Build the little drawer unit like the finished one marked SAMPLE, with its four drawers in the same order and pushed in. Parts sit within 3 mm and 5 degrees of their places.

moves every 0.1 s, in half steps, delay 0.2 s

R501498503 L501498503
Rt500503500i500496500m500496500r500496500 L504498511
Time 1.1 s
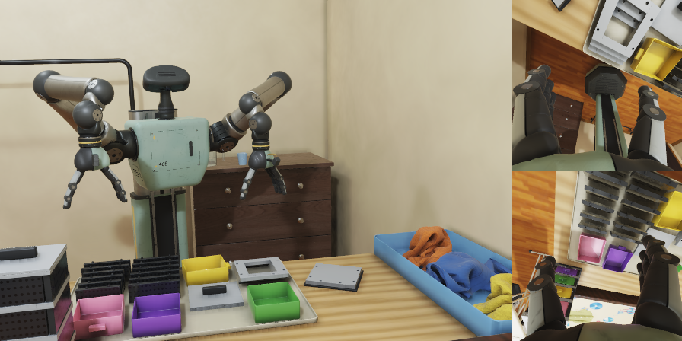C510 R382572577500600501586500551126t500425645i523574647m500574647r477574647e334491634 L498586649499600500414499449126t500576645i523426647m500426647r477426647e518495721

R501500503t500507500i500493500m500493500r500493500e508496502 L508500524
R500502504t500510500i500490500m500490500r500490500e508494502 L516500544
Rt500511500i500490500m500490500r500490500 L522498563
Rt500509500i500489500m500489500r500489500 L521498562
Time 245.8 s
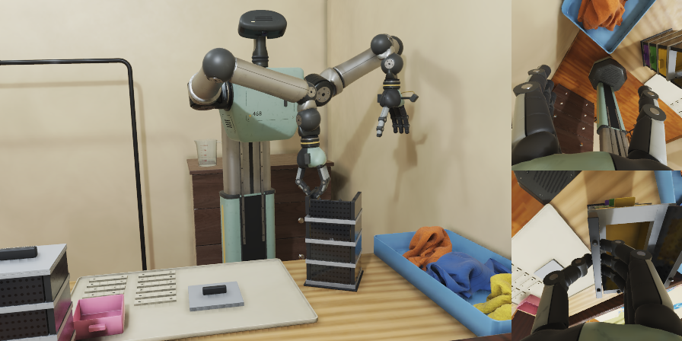C510 R539582624505600498594494466006t500487644i523511646m500511646r477510646e469481607 L615539679499600499428499430126t500576645i523426647m500426647r477426647e632462751

R497506501
hold
hold
Rt500510496i500494498m500495498r500493497
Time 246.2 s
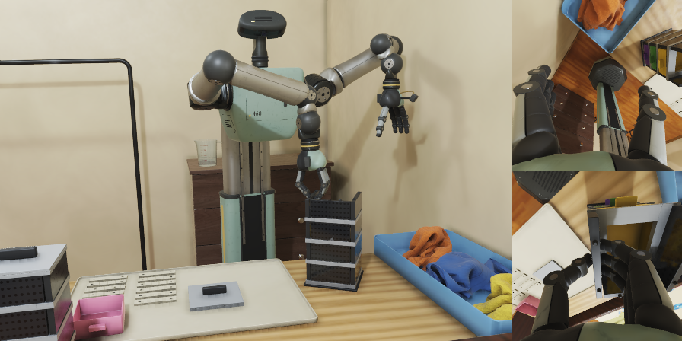C510 R539584623505600498594494467006t500487644i523511646m500511646r477510646e470483607 L615539679499600499428499430126t500576645i523426647m500426647r477426647e632462751

R497500501t500499500i500499500m500499500r500499500
Ri500501500m500501500r500501500
Rt500499500
R496500503i500501500m500501500r500501500
Rt500499500i500501500m500501500r500501500
Rt500495500i500505500m500505500r500505500
Rt500493500i500507500m500507500r500508500
Ri500506500r500507500
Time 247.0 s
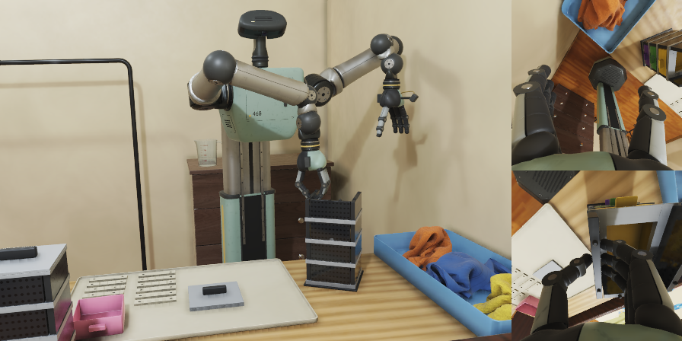C510 R539584623505600498594494467011t500485644i523513646m500513646r477513646e470483607 L615539679499600499428499430126t500576645i523426647m500426647r477426647e632462751

Rt500497500
R497490501
R497476501e498482504
R497460501e495470506
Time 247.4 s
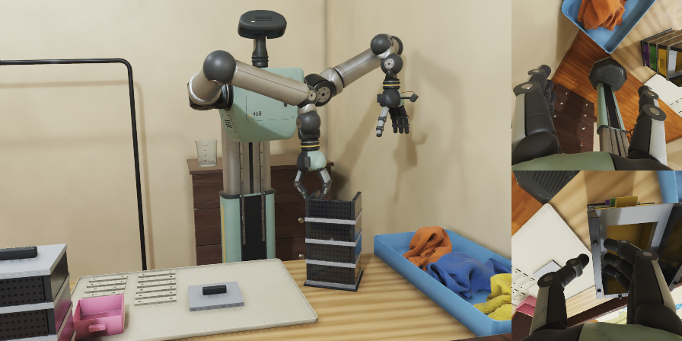C510 R539584623505600498594494467022t500479644i523519646m500519646r477519646e470483607 L615539679499600499428499430126t500576645i523426647m500426647r477426647e632462751

R496448503
R496450503
R497462501
R496480500
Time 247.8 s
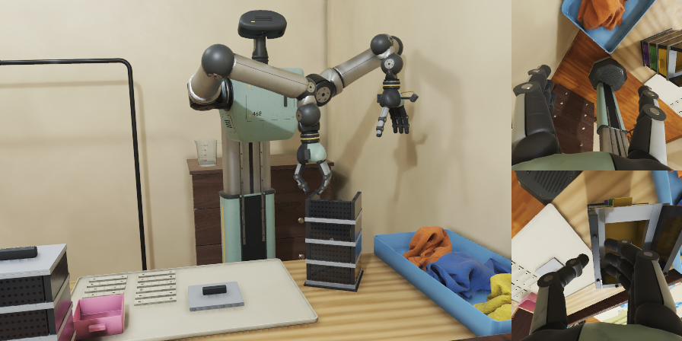C510 R539577623505600498594494467024t500479644i523520646m500520646r477520646e468477608 L615539679499600499428499430126t500576645i523426647m500426647r477426647e632462751

R496492500
hold
hold
hold
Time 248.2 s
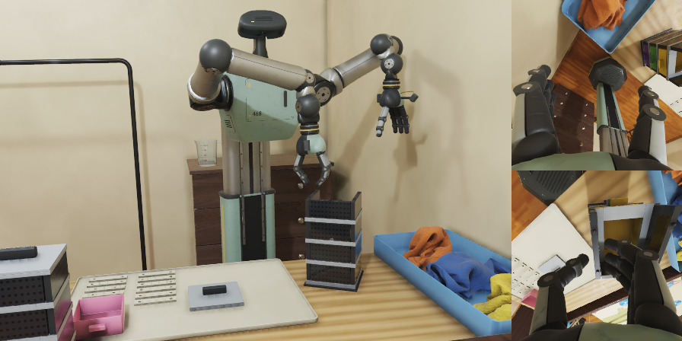C510 R539572623505600498594494467024t500479644i523520646m500520646r477520646e467475609 L615539679499600499428499430126t500576645i523426647m500426647r477426647e632462751

B498496503
B494487512
R495498502 B489476524
B484465534
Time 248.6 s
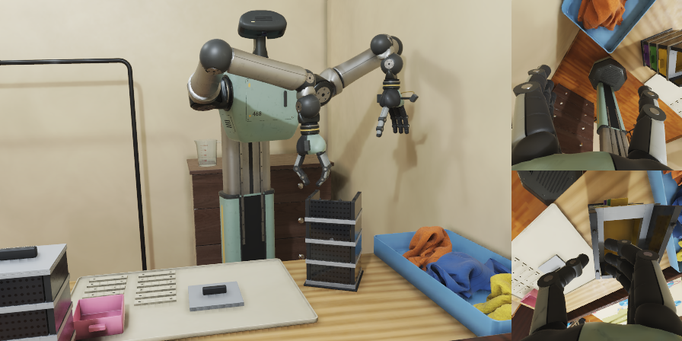C510 R539572624505600498594495467024t500479644i523520646m500520646r477520646e467475609 L615540679499600499429499430126t500576645i523426647m500426647r477426647e631462751

B480455542
B477448549
B475442555
R500500500 B475441557
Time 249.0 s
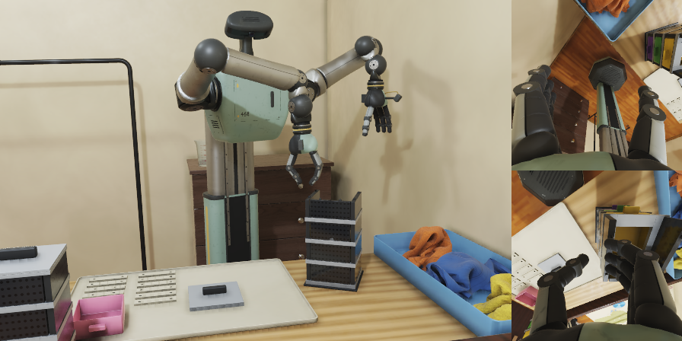C510 R532572629506600499597494478024t500479644i523520646m500520646r477520646e463474606 L601539693499600499437499423126t500576645i523426647m500426647r477426647e614462763

B475441557
B476444554
B478449549
B481456542
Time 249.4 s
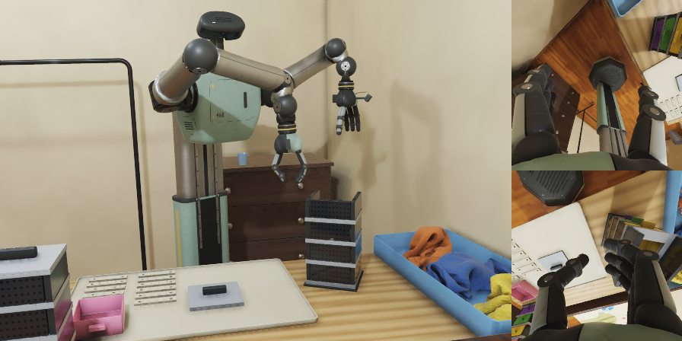C510 R521572635506600500600494494024t500479644i523520646m500520646r477520646e457475601 L578539709500600499451499413126t500576645i523426647m500426647r477426647e579462781

B485466533
B490477523
B495488512
hold
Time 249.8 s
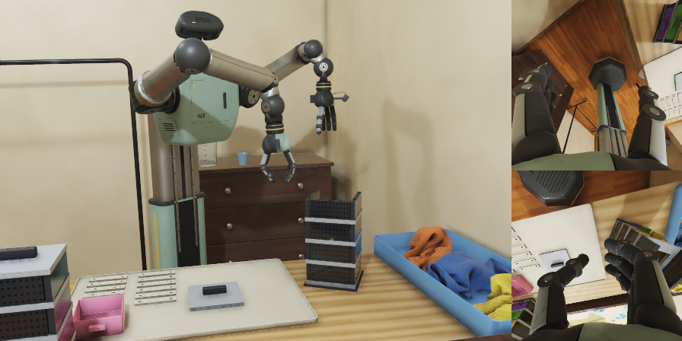C510 R512572638506600501600494505024t500479644i523520646m500520646r477520646e453475597 L561539718500600499460499408126t500576645i523426647m500426647r477426647e550462791

hold
hold
hold
hold
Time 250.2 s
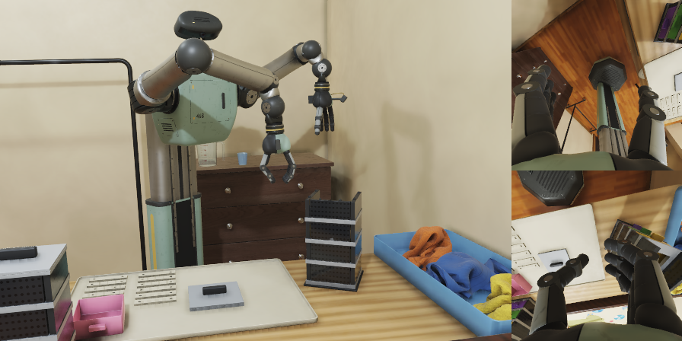C510 R513572638505600501600495507024t500479644i523520646m500520646r477520646e453475596 L560540719499600499462499407126t500576645i523426647m500426647r477426647e546462792

hold
hold
hold
hold
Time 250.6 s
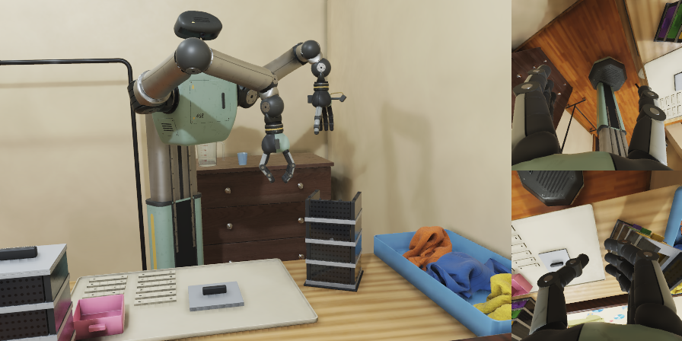C510 R512572638506600501600494507024t500479644i523520646m500520646r477520646e452474596 L559539719500600499462499407126t500576645i523426647m500426647r477426647e546462792

R497496501t500498500i500501500m500501500r500501500
R496482500t500497500i500503500m500503500r500502500
R491468496
R479462485500502500500r500502500e474472494
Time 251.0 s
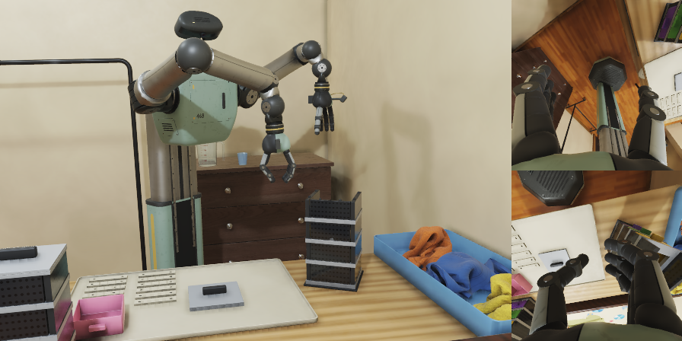C510 R512571638505600501600495507024t500478644i523520646m500520646r477520646e452474596 L559539720499600499462499407126t500576645i523426647m500426647r477426647e546462792

R462464468500504500500e456458489
R445472450500514500500e436466475
R428484437500524500500e422486463
R421506429502528501500e420510458
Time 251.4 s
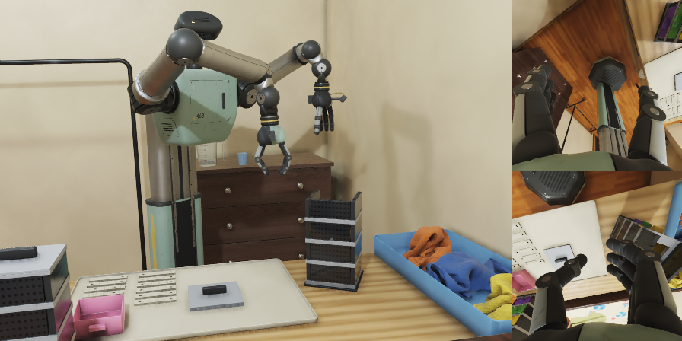C510 R508565635506600500600494506029t500476644i523523646m500523646r477522647e446468595 L559539719500600499462499407126t500576645i523426647m500426647r477426647e546462792

R423528430501528503500e427522459
R424540433501528503500
R426546434499528502500
R428544435499528502500
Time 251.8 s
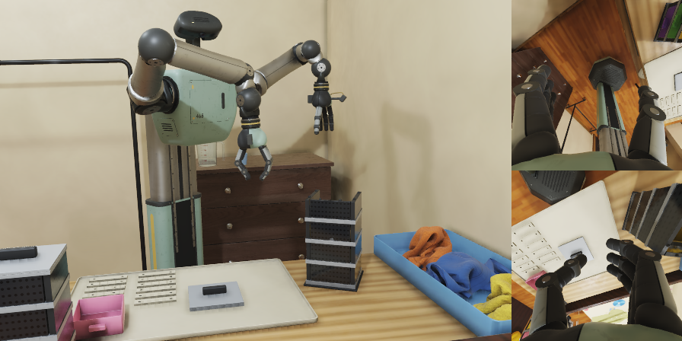C510 R491567619505600500599495484029t500476644i523523646m500523646r477523647e429469586 L559539719500600499462499407126t500576645i523426647m500426647r477426647e546462792

R428544435499528502500
R426544434500526500500e424536482
R426544434500526500500e421532488
R428544435500528500500e422544490
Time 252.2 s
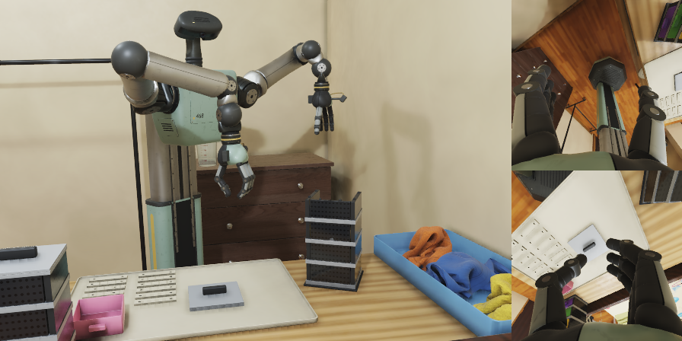C510 R476577604504600499593496464029t500476644i523523646m500523646r477523647e412477579 L559539719500600499462499407126t500576645i523426647m500426647r477426647e546462792

R428544435501528503500e423548493
R426544434501526503500e422540499
R426544434500526500500e429530507
R427544437500528500500e435530510
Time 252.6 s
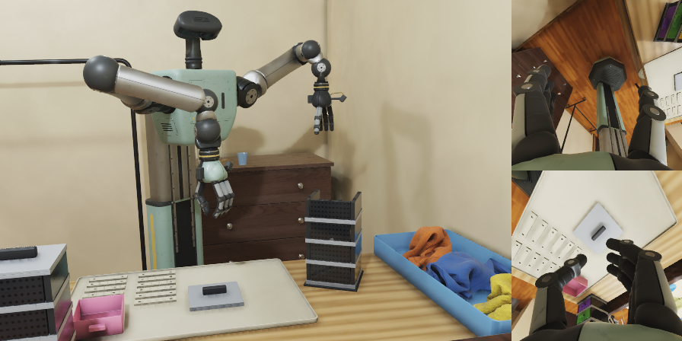C510 R460587590502600499584498446029t500476644i523523646m500523646r477523647e394486577 L559539719500600499462499407126t500576645i523426647m500426647r477426647e546462792

R429544436500528500500
R427544437499528502500
R428544435499528502500
R428544435500526500500e454538515
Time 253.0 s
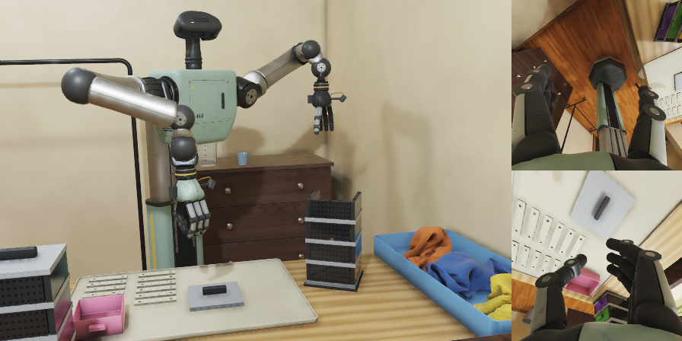C510 R447595577502600500573498431029t500476644i523523646m500523646r477523647e378493579 L559539719500600499462499407126t500576645i523426647m500426647r477426647e546462792

R428544435500526500500
R427542437500528500500
R429542436500528500500
R429542436500526500500
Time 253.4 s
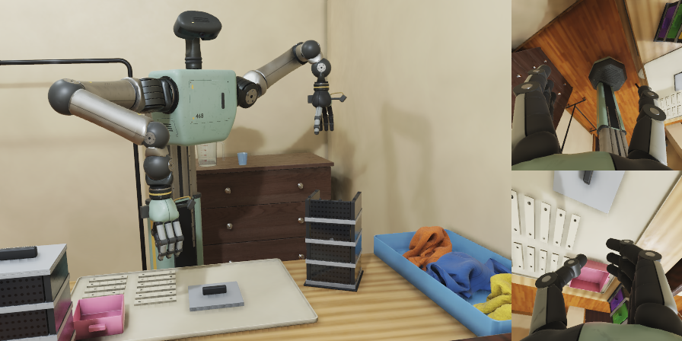C510 R429607561501600500555499417029t500476644i523523646m500523646r477523647e367500582 L559539719500600499462499407126t500576645i523426647m500426647r477426647e546462792

R428540435499528502500
R428540435502528501500
R428540435500526500500
R428538435500520500500
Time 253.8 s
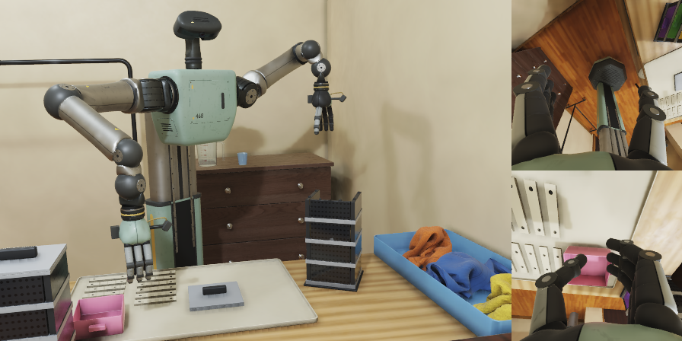C510 R414616547500600500536500407029t500476644i523523646m500523646r477523647e363503584 L559539719500600499462499407126t500576645i523426647m500426647r477426647e546462792

R428538437500514500500
R439534447499508502500
R453532459497504501500
R475530479
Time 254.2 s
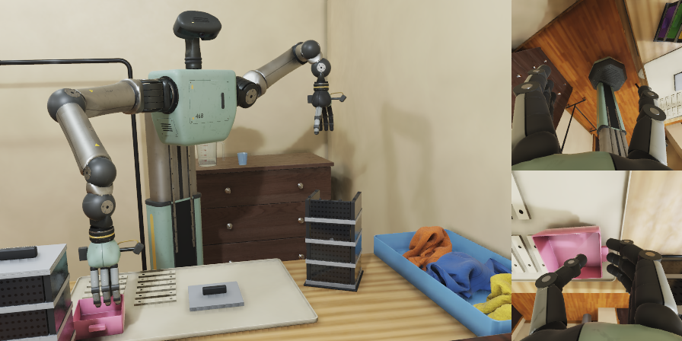C510 R398625533500600502523501403029t500476644i523523646m500523646r477523647e366507583 L559539719500600499462499407126t500576645i523426647m500426647r477426647e546462792

R492528494
R499516502
hold
R499498502
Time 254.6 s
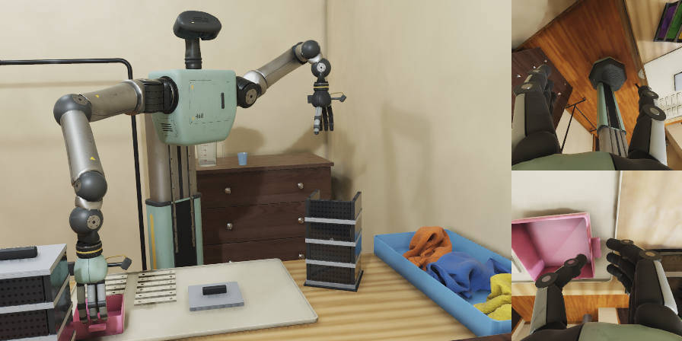C510 R393631528500600501523501403029t500476644i523523646m500523646r477523647e370510581 L559539719500600499462499407126t500576645i523426647m500426647r477426647e546462792

hold
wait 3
R502496505
hold
hold
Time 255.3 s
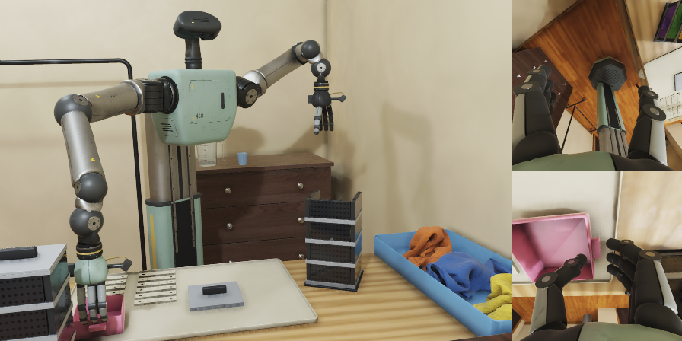C510 R393632528500600501523501403029t500476644i523523646m500523646r477523647e371511581 L559539719500600499462499407126t500576645i523426647m500426647r477426647e546462792

hold
R498514504
R498528504498498499500
R496534503
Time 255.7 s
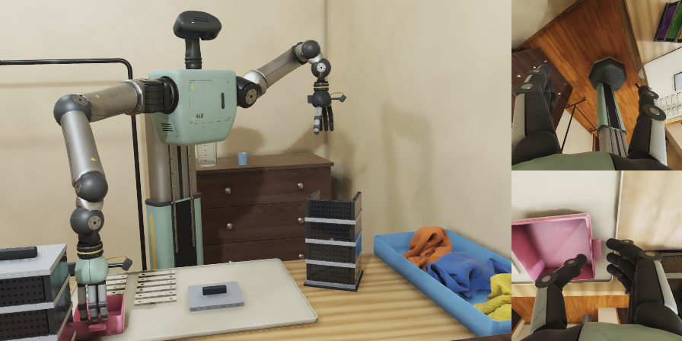C510 R394632528500600500523500403029t500476644i523523646m500523646r477523647e370511581 L559539719500600499462499407126t500576645i523426647m500426647r477426647e546462792

R498530504t500501500i500499500r500498500
R499518502t500504500i500495500m500496500r500495500
R499506502t500508500i500492500m500493500r500492500
Rt500510500i500490500m500490500r500495500
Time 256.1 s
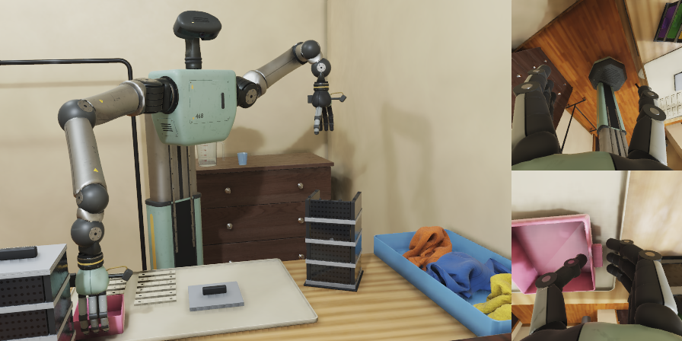C510 R393639529500600500523500403029t500476644i523522646m500523646r477522647e373514581 L559539719500600499462499407126t500576645i523426647m500426647r477426647e546462792

Rt500504500i500496500m500496500r500495500
Ri500496500m500496500r500495500
Rt500504498i500498499m500499499r500497499
R499496502t500515494i500493497m500494497r500494497
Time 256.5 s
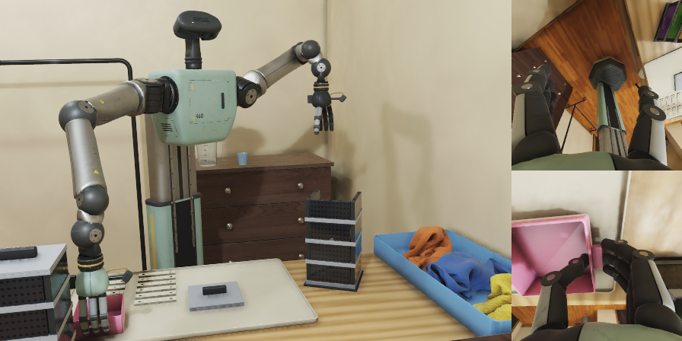C510 R393640529501600500523500403016t500482645i523516647m500516646r477516647e374515581 L559539719500600499462499407126t500576645i523426647m500426647r477426647e546462792

R501486503t500522490i500490496m500490496r500491496
R501472503t500517492i500492497m500492497r500493497
R500458504t500517493i500491497r500492498
R500452509
R503462521t500519491i500490496m500490497r500491497
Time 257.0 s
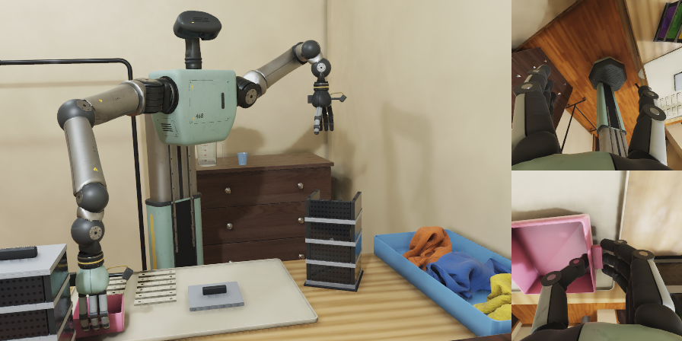C510 R393637529501600500523500403014t500484644i523514646m500515646r477514646e372513581 L559539719500600499462499407126t500576645i523426647m500426647r477426647e546462792

R505478534t500521490i500488496m500489497r500489496
R504490536t500523488i500487495m500488496r500488495
R504494529
R504496518i500488495
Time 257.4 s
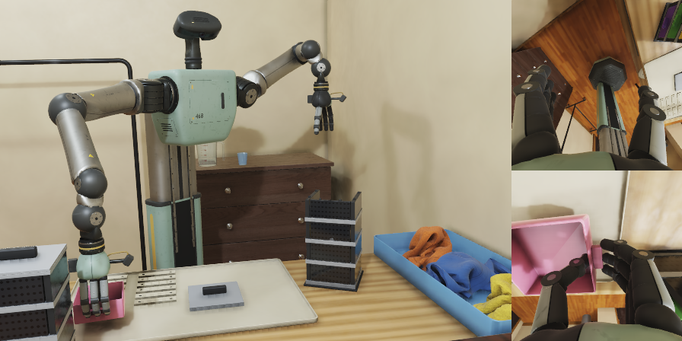C510 R394630532501600500523499403014t500484644i523514646m500515646r477514646e365509583 L559539719500600499462499407126t500576645i523426647m500426647r477426647e546462792

R501498507502500501500t500522489r500489496
hold
hold
hold
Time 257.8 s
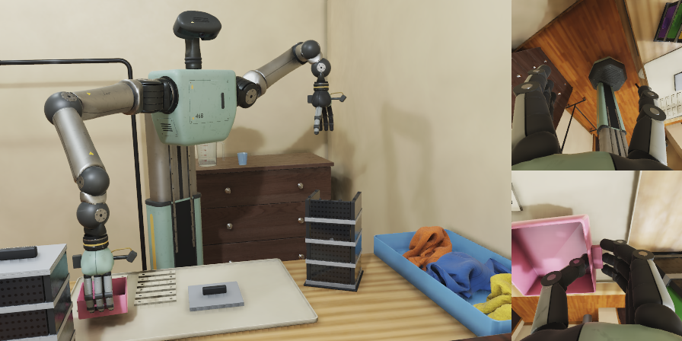C510 R395630536500600500523500403013t500484644i523514646m500515646r477514646e363509584 L559539719500600499462499407126t500576645i523426647m500426647r477426647e546462792

hold
B501503497
B505510490
B510521480
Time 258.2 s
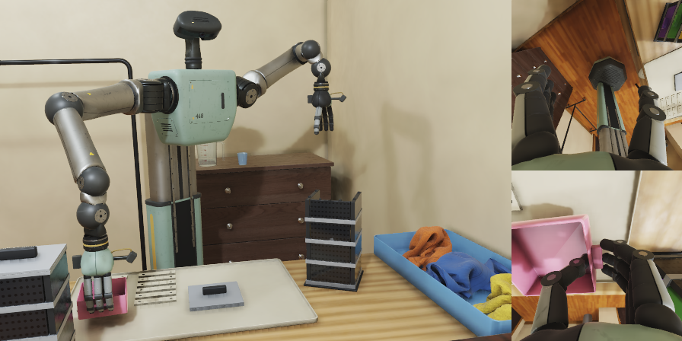C510 R395630536500600500523500403013t500484644i523514646m500515646r477514646e363509584 L559539719500600499462499407126t500576645i523426647m500426647r477426647e546462792

B516532469
B521542460
B526549453
B528554449
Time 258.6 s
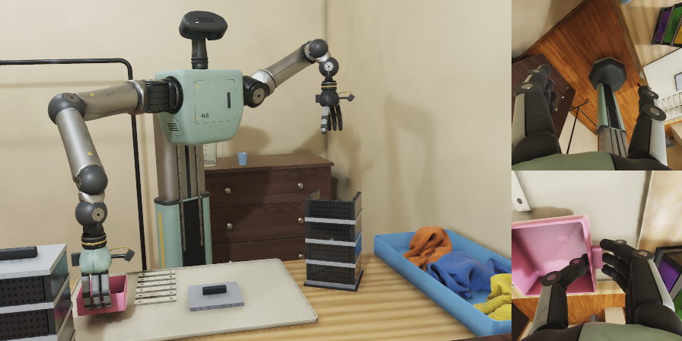C510 R392630543500600500516500401013t500484644i523514646m500515646r477514646e364509591 L569539714500600499456499410126t500576645i523426647m500426647r477426647e558462789

B530557445
R497500501 B529556445
B529554446
B527551450
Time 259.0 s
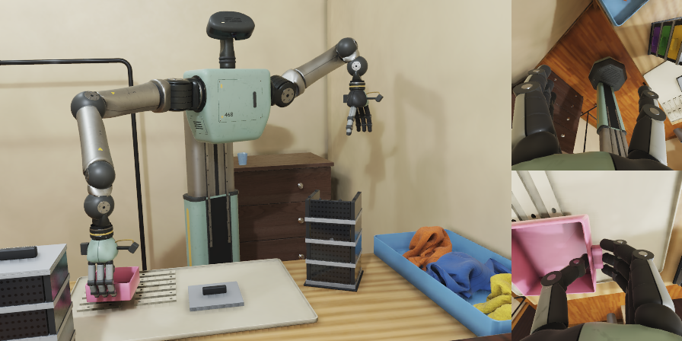C510 R391630560500600500501500400013t500484644i523514646m500515646r477514646e371509611 L593539701499600499442499418126t500576645i523426647m500426647r477426647e592462776

B524545456
B519537464
B513527474
B507516484
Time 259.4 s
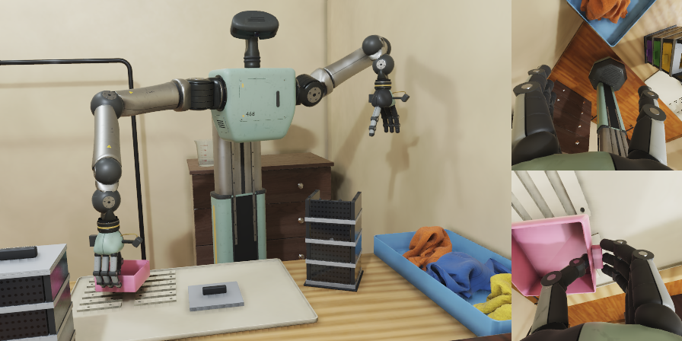C510 R391630573500600500488500401013t500484644i523514646m500515646r477514646e379509629 L610539686499600499432499427126t500576645i523426647m500426647r477426647e622462759

hold
hold
hold
hold
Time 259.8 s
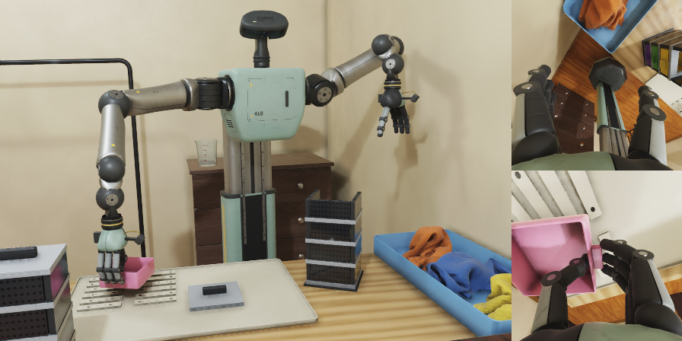C510 R392629579500600500482500402013t500484644i523514646m500515646r477514646e382509635 L616539680499600499428499430126t500576645i523426647m500426647r477426647e633462752

hold
hold
hold
hold
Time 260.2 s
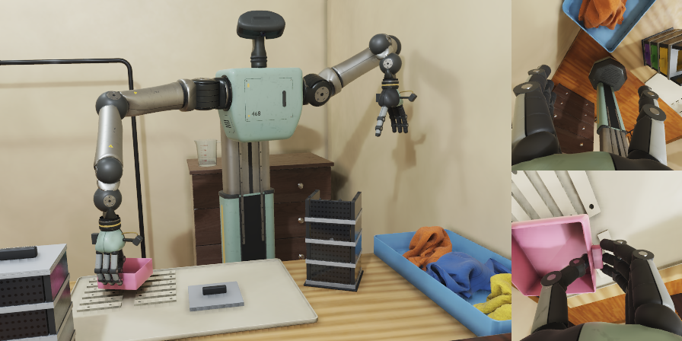C510 R391630578500600500482500402013t500484644i523514646m500515646r477514646e382509635 L615539680499600499428499430126t500576645i523426647m500426647r477426647e632462752

hold
hold
R509484504
R521470508500498500500
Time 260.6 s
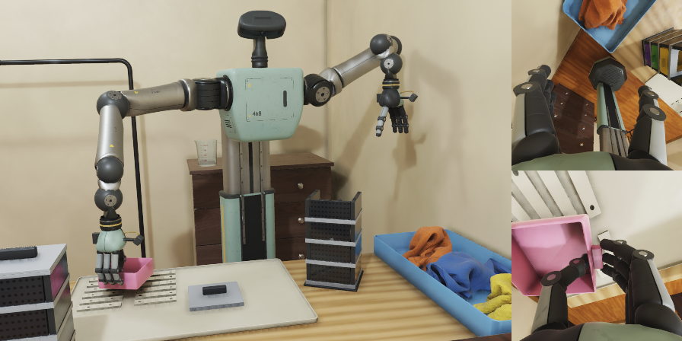C510 R391630578500600500482500402013t500484644i523514646m500515646r477514646e382509635 L615539680499600499428499430126t500576645i523426647m500426647r477426647e632462752

R541462516500486500500
R560462523502474501500
R572462527502466501500
R573462528500462500500
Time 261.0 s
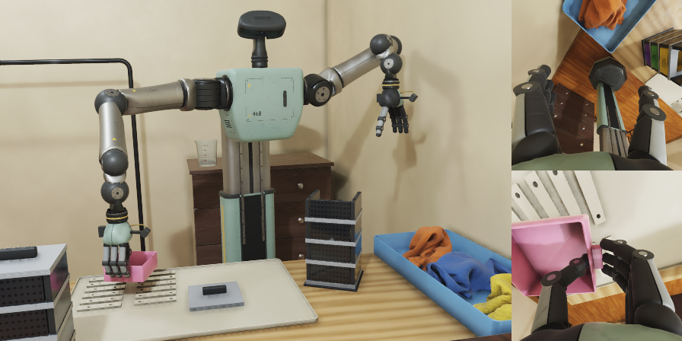C510 R397624580500600500489500401013t500484644i523514646m500515646r477514646e380507637 L615539680499600499428499430126t500576645i523426647m500426647r477426647e632462752

R573462528500462500500
R576460527503462499500
R576460527503462499500
R576460527500462500500
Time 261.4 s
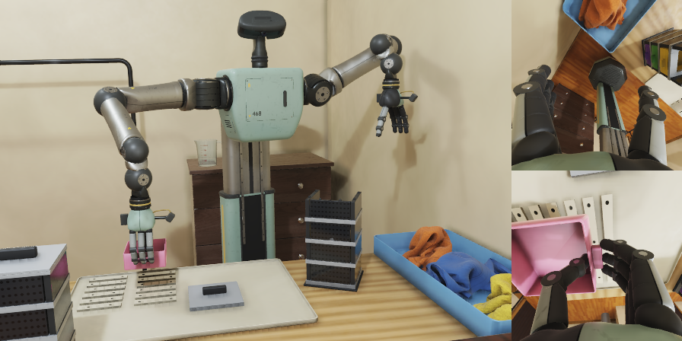C510 R413616586500600500517500401013t500484644i523514646m500515646r477514646e379506639 L615539680499600499428499430126t500576645i523426647m500426647r477426647e632462752

R573460528500462500500
R573460528503462499500e520488474
R574460526503462499500e522482469
R574460526500462500500
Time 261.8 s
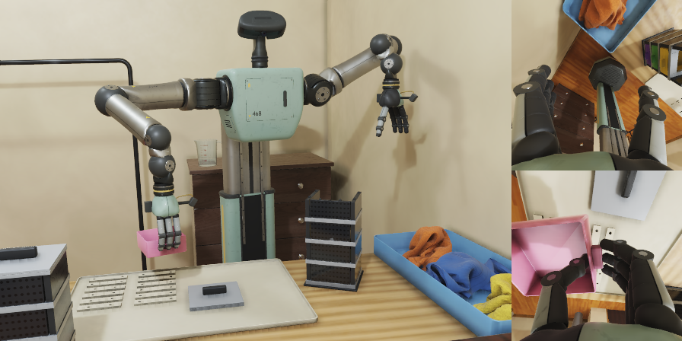C510 R427609591500600500541500409013t500484644i523514646m500515646r477514646e380504637 L615539680499600499428499430126t500576645i523426647m500426647r477426647e632462752

R573460528500462500500
R573458528502462501500
R573458528502462501500
R573460528502464501500
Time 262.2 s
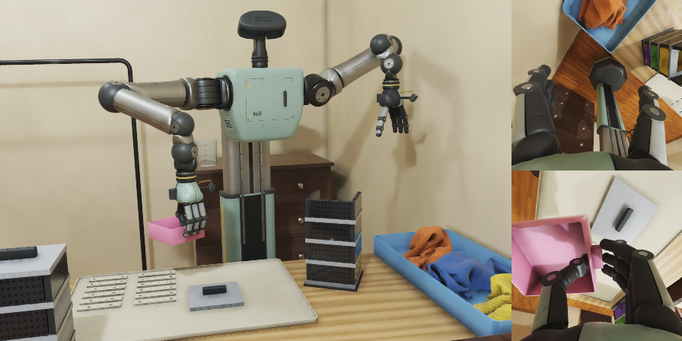C510 R444601596500600500565500424013t500484644i523514646m500515646r477514646e385501631 L615539680499600499428499430126t500576645i523426647m500426647r477426647e632462752

R574460526500464500500e552470459
R572458527500462500500e555460461
R573458528500462500500e562454462
R573460528502462501500e568452462
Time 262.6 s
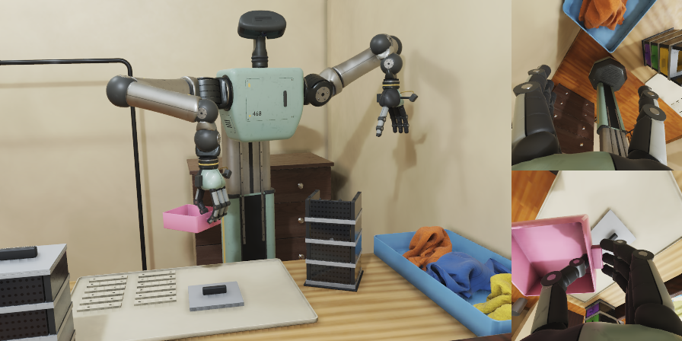C510 R459593602500600501584501445013t500484644i523514646m500515646r477514646e394497623 L615539680499600499428499430126t500576645i523426647m500426647r477426647e632462752

R572460527502462501500e572446467
R572458527501462498500e571446475
R572458527500462500500e572452478
R572460527500462500500e572460480
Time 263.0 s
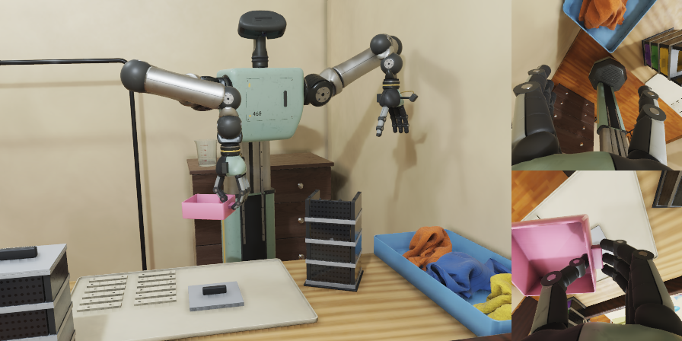C510 R477583608499600501597501475013t500484644i523514646m500515646r477514646e408487615 L615539680499600499428499430126t500576645i523426647m500426647r477426647e632462752

R573460528502462501500e577456485
R573458528502462501500e580446493
R572458527500462500500e577452498
R570460526500464500500e572464500
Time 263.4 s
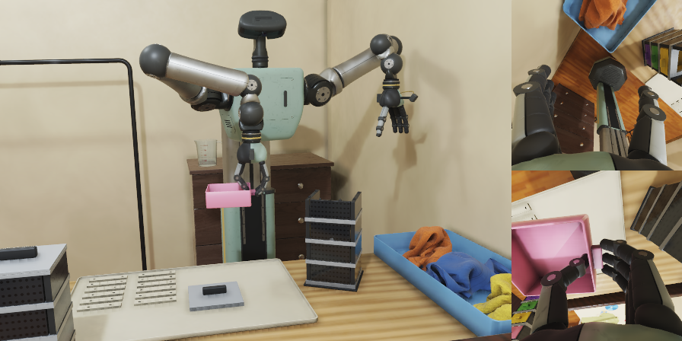C510 R493574613499600501600501504013t500484644i523514646m500515646r477514646e424476611 L615539680499600499428499430126t500576645i523426647m500426647r477426647e632462752

R572460527500464500500e573470501
R572460527500462500500e572470504
R572464527500462500500e572474507
R572470527500462500500e572476512
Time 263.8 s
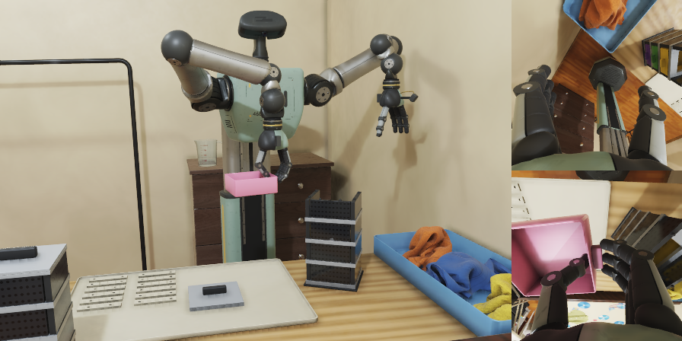C510 R507567618498600501596501528013t500484644i523514646m500515646r477514646e440467611 L615539680499600499428499430126t500576645i523426647m500426647r477426647e632462752

R572476527500462500500
R573480528500462500500
R573488528498464499500
R573496528498464499500
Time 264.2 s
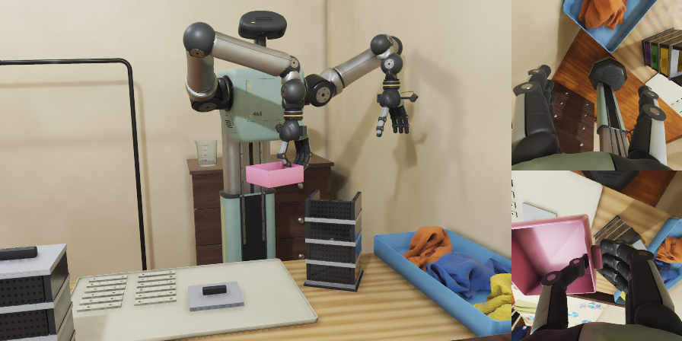C510 R524561623498600501584501555013t500484644i523514646m500515646r477514646e456462614 L615539680499600499428499430126t500576645i523426647m500426647r477426647e632462752

R573502528500462500500e581496522
R575508529500462500500e581498527
R578512528499462497500i500489496m500487495r500490496e581504531
R576514527498464499500
